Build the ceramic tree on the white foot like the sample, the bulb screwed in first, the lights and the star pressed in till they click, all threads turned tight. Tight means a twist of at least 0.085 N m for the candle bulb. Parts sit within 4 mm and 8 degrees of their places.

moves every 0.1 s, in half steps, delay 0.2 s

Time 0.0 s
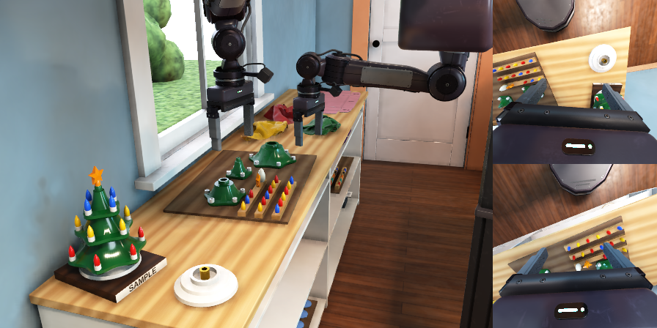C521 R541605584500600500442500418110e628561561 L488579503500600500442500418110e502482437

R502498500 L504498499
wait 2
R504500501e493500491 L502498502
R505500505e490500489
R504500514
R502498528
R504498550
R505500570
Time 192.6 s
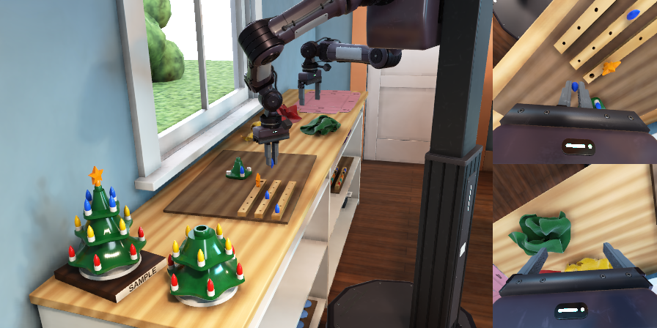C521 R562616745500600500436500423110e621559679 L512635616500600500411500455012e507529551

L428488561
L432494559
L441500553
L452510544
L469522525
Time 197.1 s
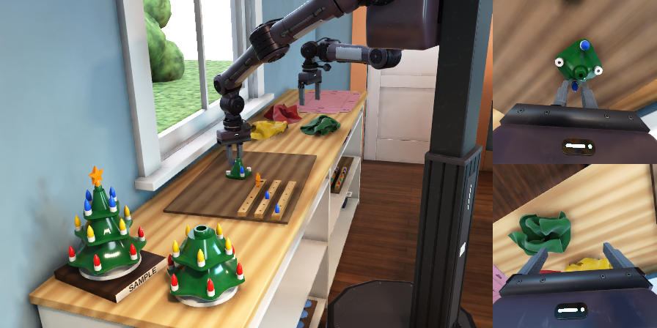C521 R562616745500600500436500423110e621560679 L483644641500600500411500455024e514534587

L503496495
hold
hold
hold
L501482496
L503462493500502500500e482478487
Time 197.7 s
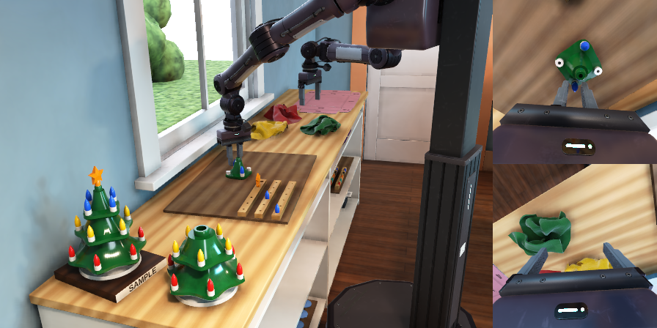C521 R562616745500600500436500423110e621560679 L483644641500600500411500455024e514534586

L507446481500510500500
L515438463500518500500
L525452436500524500500
L533470414502530498500
L538488403502532498500
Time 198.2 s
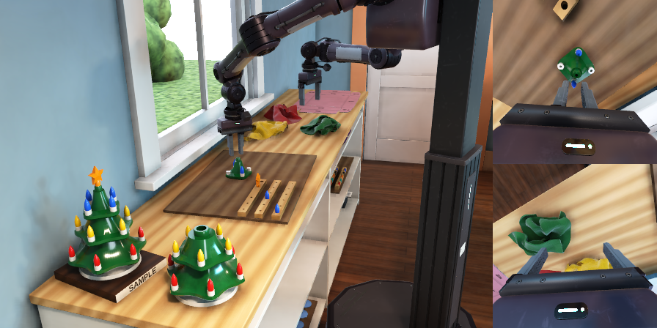C521 R562616745500600500436500423110e621559679 L485632636500600500407500464024e507528576

L538498403500532500500
L540504403498532500500
L538506405500532500500e505478424
L538510405500532498500e507474428
L538512405500532500500
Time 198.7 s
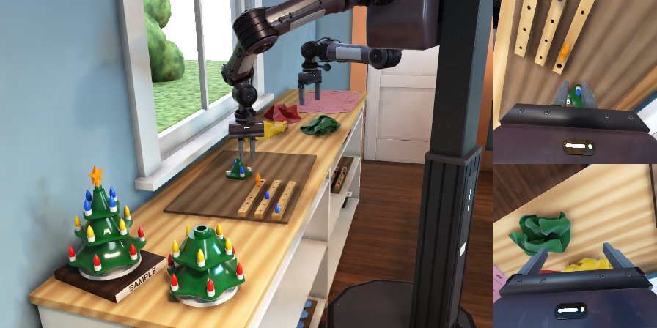C521 R562616745500600500436500423110e621559679 L495630609500600500400500493024e504523548

L537512407500530500500
L535514412500528500500
L529514425500526500500
L527516437500522500500
L519518455500518500500
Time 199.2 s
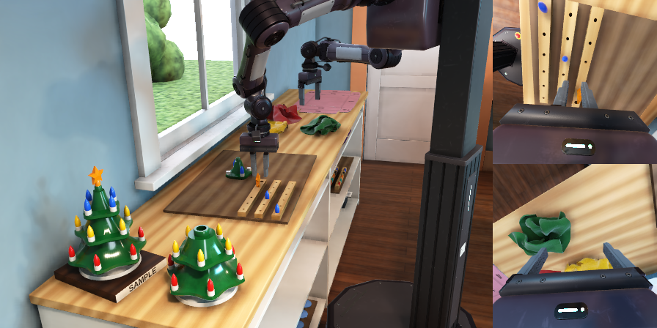C521 R562616745500600500436500423110e621559679 L505634584500600500403500522024e509516528

L515520467500514500500
L507518483
L503512493500502500500
L502506500
hold
